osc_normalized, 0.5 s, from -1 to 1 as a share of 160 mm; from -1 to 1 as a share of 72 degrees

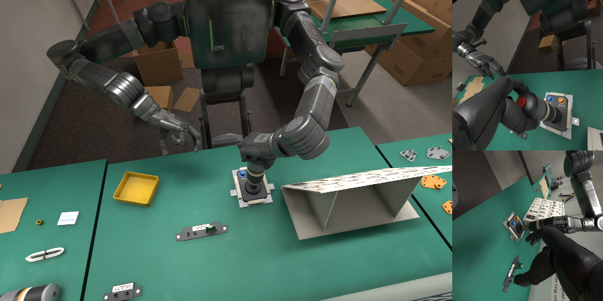R 436 -218 201, 46 1 -89, -2 100 0, 79, tips 15 0 125, 24 94 125, 6 94 125, -10 40 66, -21 39 59. L 516 2 207, 0 0 -100, 76 66 0, 51, tips 14 -13 124, 24 -79 125, 6 -78 125, -10 -40 63, -21 -39 57. Base. Camera 854 -130 734, -59 7 -81, 16 99 -2

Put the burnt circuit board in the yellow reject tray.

[0.000, 0.000, 0.000, 0.000, 0.000, 0.000, -0.66, 0.000, 0.000, 0.000, 0.000, 0.000, 0.000, 0.000, 0.000, 0.000, 0.000, 0.000, 0.000, 0.000, 0.000, 0.000, 0.006, 0.002, -0.001, 0.001, -0.004, 0.330, 0.27, 0.007, -0.011, -0.007, -0.001, 0.019, -0.006, -0.006, 0.013, 0.000, 0.001, 0.000, -0.022, -0.003, -0.002, -0.014, 0.000, 0.000, 0.000]
